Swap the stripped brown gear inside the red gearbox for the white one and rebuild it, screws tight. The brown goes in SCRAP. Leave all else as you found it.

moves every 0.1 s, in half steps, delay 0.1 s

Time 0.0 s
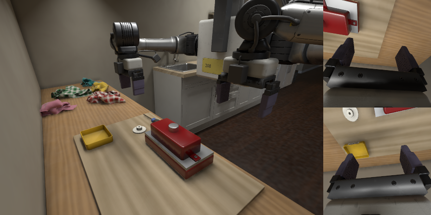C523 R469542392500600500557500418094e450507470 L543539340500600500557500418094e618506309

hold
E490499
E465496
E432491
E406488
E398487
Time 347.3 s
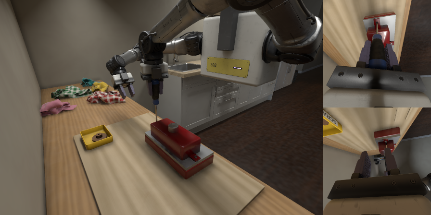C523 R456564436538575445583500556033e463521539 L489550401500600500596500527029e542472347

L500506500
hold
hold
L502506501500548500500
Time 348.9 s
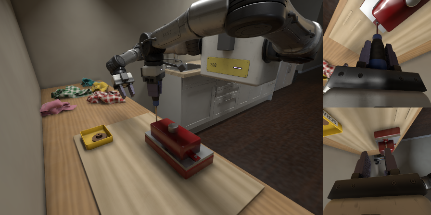C523 R456564436538575445583500556033e463521539 L489550401500600500446500416029e541488339

L499504497498626499500
L499504497500626500500e496520498
L499504497500626500500
L500504500500626500500e499512497
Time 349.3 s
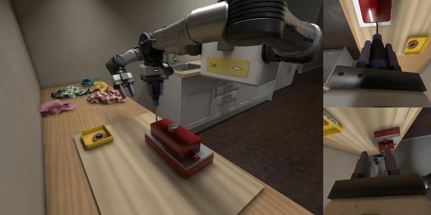C523 R456563436538575445583500556033e463521539 L489550401500600501401500488029e541492338

L500504500499626502500
L500504500499626502500
L500504500500626500500e500516496
L498504499500626500500
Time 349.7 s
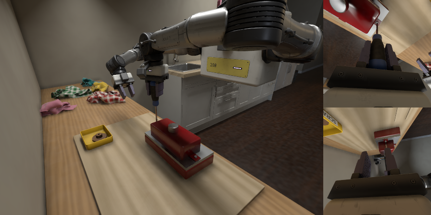C523 R456564436538575445583500556033e463522539 L489550401500600500428500569029e540495338

L500504500500618500500
L500496500499578502500
L500488500499524502500
L499486497500456500500e501482503
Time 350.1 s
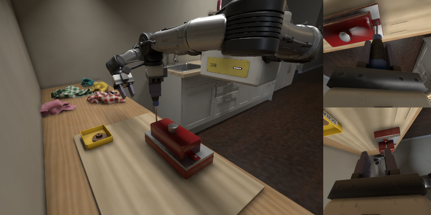C523 R456564436538575445583500556033e463522539 L489550401500600500486500599029e540496338

L499490497500406500500e504476500
L500496500500382500500e504478502
L502500501500376500500
L500498500500376500500
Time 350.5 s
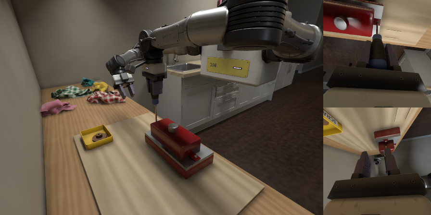C523 R456564436538575445583500556033e463522539 L489548401500600500429500571029e541493338

L500500500500376500500e501484503
L500500500500376500500
L502500501500374500500e502478505
L500500500500376500500
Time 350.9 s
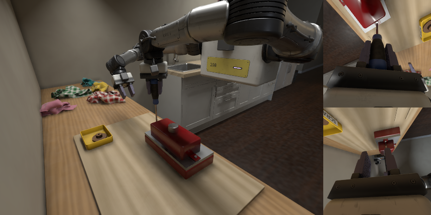C523 R456563436538575445583500556033e463521539 L489548401500600500400500491029e541489339

L500498500500376500500e501478507
L500498500500376500500
L500500500500374500500e502474508
L502500501500374500500
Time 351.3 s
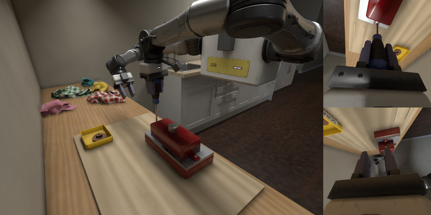C523 R456563436538575445583500556033e463521539 L489548401500600500444500417029e541485340

L500498500500374500500e504470509
L500498500502376501500
L498500499500376500500
L499500502500376500500e501472514
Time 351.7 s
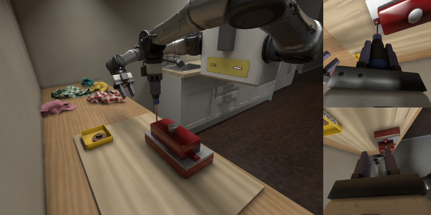C523 R456563436538575445583500556033e463521539 L489548401500600500528500404029e542480342

L499500502500376500500
L500498500500374500500e504464518
L500500500500374500500
L500502500500374500500
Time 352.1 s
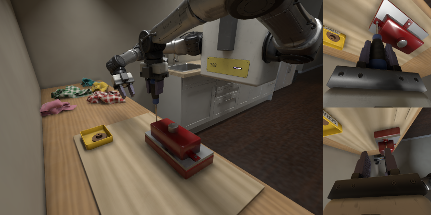C523 R456564436538575445583500556033e463522539 L489548401500600500592500461029e542473346

L500506500500384500500e501468523
L500510500500424500500
L500512500
L500510500
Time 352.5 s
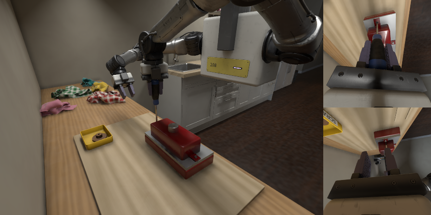C523 R456563436538575445583500556033e463521539 L489550401500600500596500526029e542469349

L500504500500500500500
hold
hold
L500504500500550500500
